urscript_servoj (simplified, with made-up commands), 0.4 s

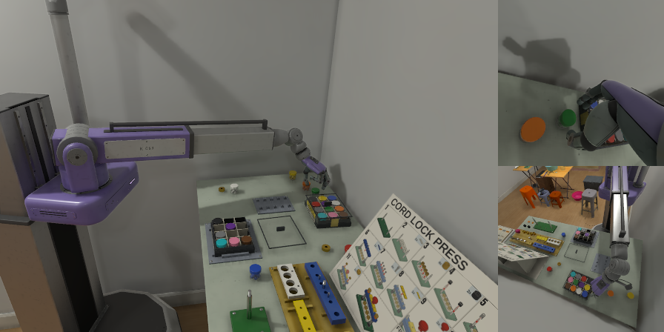R joints -29 85 294 -29 -60 52, 837 364 866, 0 -1 -100, 97 -24 0, 53, tips 15 14 122, 24 82 123, 6 82 123, -8 32 79, -18 32 70. Torso joints 632. Base. Camera 712 -907 1539, -11 90 -43, 99 13 1
servoj([-0.5077, 1.4885, 0.294, -0.4988, -1.0440, 0.9065])
rq_move(110)
set_thumb([0.015, 0.014, 0.122])
set_index([0.024, 0.082, 0.123])
set_middle([0.006, 0.082, 0.123])
set_ring([-0.008, 0.032, 0.079])
set_little([-0.018, 0.032, 0.070])
set_torso([0.632])
set_base([0.000, 0.000, 0.0000])

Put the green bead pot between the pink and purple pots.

servoj([-0.5074, 1.4858, 0.300, -0.4804, -1.0256, 0.8751])
rq_move(109)
set_thumb([0.015, 0.013, 0.122])
set_index([0.024, 0.082, 0.122])
set_ring([-0.008, 0.031, 0.077])
